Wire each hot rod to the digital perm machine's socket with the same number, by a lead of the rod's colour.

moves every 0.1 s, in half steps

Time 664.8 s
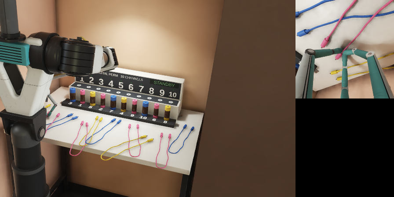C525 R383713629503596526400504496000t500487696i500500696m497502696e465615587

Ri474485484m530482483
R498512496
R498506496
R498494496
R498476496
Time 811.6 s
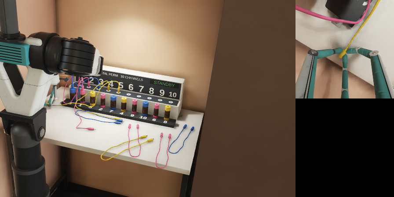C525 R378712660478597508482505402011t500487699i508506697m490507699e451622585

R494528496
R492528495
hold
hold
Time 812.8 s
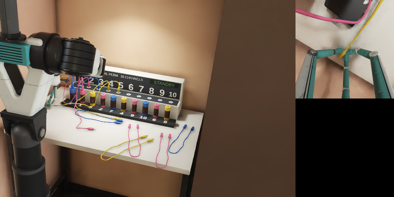C525 R377712660476597508482504402006t500489698i505506696m497508697e452623585

R495458494e521476510
R500458498t500521492i479484489m520482488
R500474496t500520493i480485491m518484490
hold
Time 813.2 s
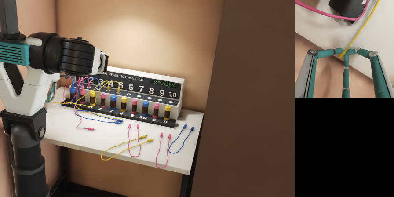C525 R377707659475597508482504402006t500488698i505506697m497507697e455619586

hold
hold
hold
R495480490510492497500
R492458479521480492500
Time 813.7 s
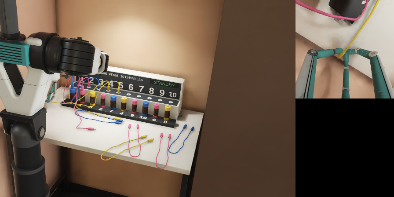C525 R377706659476597509483504402006t500488698i505506697m497507697e456619586

R485418459540464481500
R485388442557448471500
R498372432568436456500
R520376433573430444500t500523492i478484489m520483489
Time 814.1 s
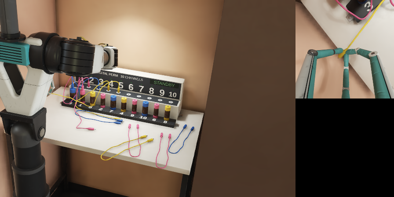C525 R376690653485594531511533406006t500488698i505506697m497507697e468611588

R557398447572430434500t500525490i475482486m523481486
R591426464569434426500t500528488i472480484m527480484
R622454478563440421500t500530487i470479482m528479482
R641472490557448419500
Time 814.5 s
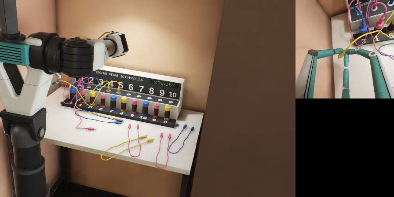C525 R390674648501576565561551439005t500489698i505506697m497507697e477597589

R651482497552456414500t500529487
R652486501548464412500e545482486
R650488503544470407500e554528477
R646494507540478407500e567566466
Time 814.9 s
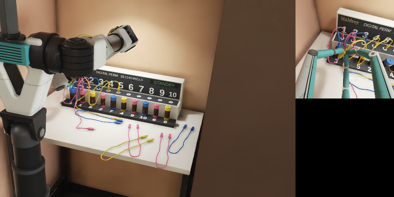C525 R414670649514553584590529467005t500489698i505506697m497507697e486592586

R627504513535486415500e557578465
R604516523528492428500e545578466
R572530532518496453500e535574467
R547538540t500522491i478484488m519484489e526560472
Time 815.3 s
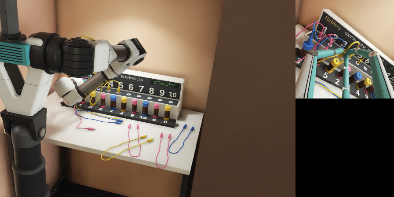C525 R436670653525526593597489477005t500489698i505506697m497507697e495604580

R525536536t500520493i480485490m517485491e516540481
R512526527t500521492m518485490
R503514514
hold
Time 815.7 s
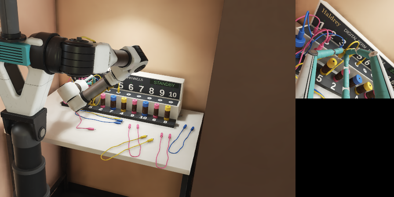C525 R441676659526522594596484477006t500488698i505506697m497507698e496609578

hold
hold
R496506498e503512494
R494514499500500502500e503524490
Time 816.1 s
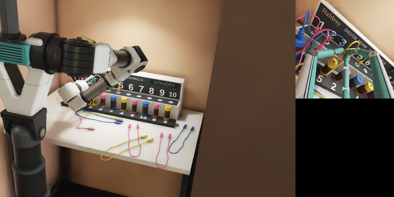C525 R441677659526523594596484477006t500488698i505506697m497507698e496610578

R496524500e503534486
R496528500e503538484
R498528498
R496528498
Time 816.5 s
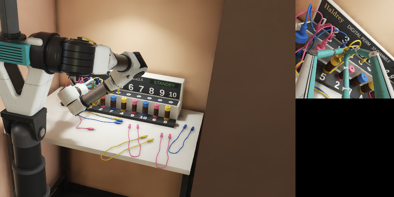C525 R441682659526523594596485477006t500488698i505506697m497507697e496616576

R498520498
R496516498
Rt500524490i475482486m520483488
Rt500527489i471480483m523481486
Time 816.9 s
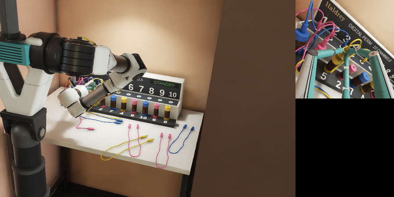C525 R441683659526522594596485477006t500488698i506506697m498508697e495618576

Rt500529487i468479481m526479484
hold
hold
hold
R502510498t500536483i460474473m534474477
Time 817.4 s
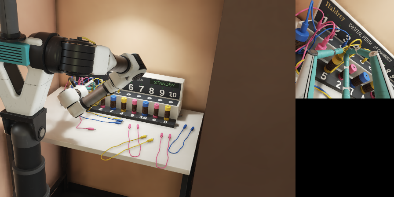C525 R441683660526522594596485477006t500489698i506506697m498507697e495618575

R504514496t500538482i458473471m536473475
R504518496t500538481i457473470m536472474
R504520496i458473471
R502520496
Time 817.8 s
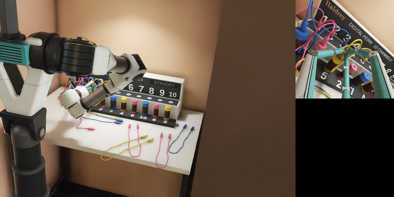C525 R441684659526522594596486477005t500489698i506506697m499507697e495618575

R502524496
hold
R502524498496500500500i458473472m537472472
R502522498
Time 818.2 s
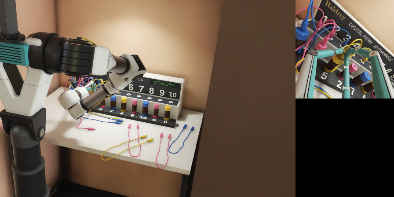C525 R441684659526521594596486477006t500489698i507506697m500507697e495619575

hold
hold
R504506498t500535484i460475476m533473476
R504492496t500526489i470481484m525480484
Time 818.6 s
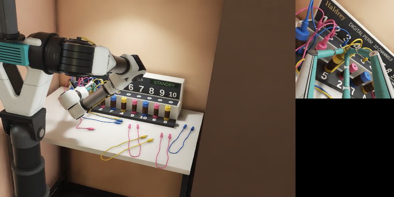C525 R441684659525521594596486477006t500489698i507506697m500507697e495619575

R504490498t500509497i489493496m509493496
Rt500500499i501500500m500501500
Rt500500499i502501500
Rt500500499i502501500m500501499
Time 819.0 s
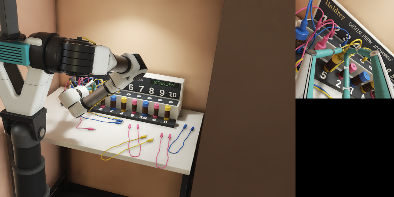C525 R441684659525523594596486477010t500485698i509507697m498508698e496618575

R498496498t500500499i502501500m499501499
Rt500499500i502502500m498502500
hold
Rm499501500
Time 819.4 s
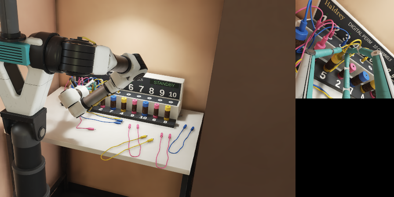C525 R442684659526523594596486477015t500484698i511509697m496510697e496617575

R495494492
R493490483t500499500i502500500m496501500
R489482467t500497500i504501501m491501501
R484474450t500497501i505501501m490500502
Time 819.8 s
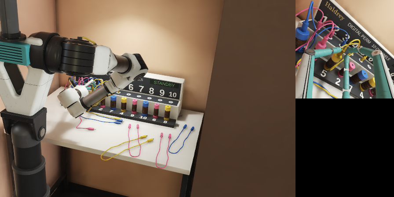C525 R441682656526523594596486477021t500482698i514510698m490511698e497617575

R476466424496500502500i504501502m492500502
R470458401488502503500t500499501m495499501
R466452381463502511500
R464450377438502517500
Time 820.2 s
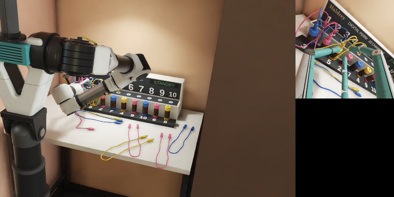C525 R436676640525535590597487478027t500480699i517510700m483510699e500617573

R467456393434500516500
R473468419447500513500
R482484452469500507500
hold
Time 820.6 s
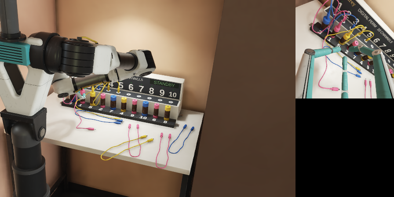C525 R433673626521560577598488482027t500480699i517510700m483510699e505611572

R495496492496500502500
R498498498
hold
hold
hold
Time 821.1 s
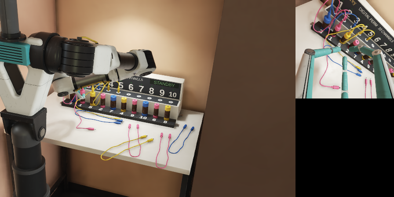C525 R432673625521562576598489482027t500480699i517510700m483510699e505611572

R498500498500502502500e504492500
R498500498500504504500e504492500
R500502498501510508500e504496500
R500504498501514514500
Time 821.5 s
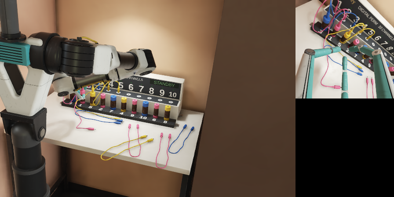C525 R433674625521562575597492479027t500480699i517510700m483510699e505610572

R502506498502520518500e504502496
R504508498502524522500e508502495
R506508499502528526500e506498497
R506510499503532532500e506500495
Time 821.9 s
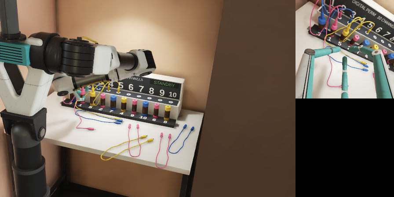C525 R434675625523565573594505466027t500480699i517510700m483510699e505611572

R508512497503538536500e509502493
R508514497505544539500e506504495
R508516495505548541500e504506494
R508518495504552543500e502504496
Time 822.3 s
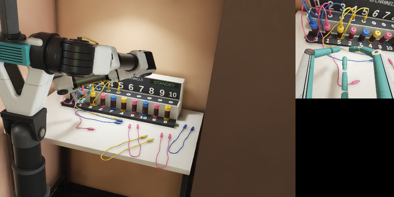C525 R436678624526569568578526444027t500480699i517510700m483510699e506612571

R510518495506556547500e507504493
R513518493508560549500e509506491
R513520491508566551500e509506491
R511520491510570551500e509506493
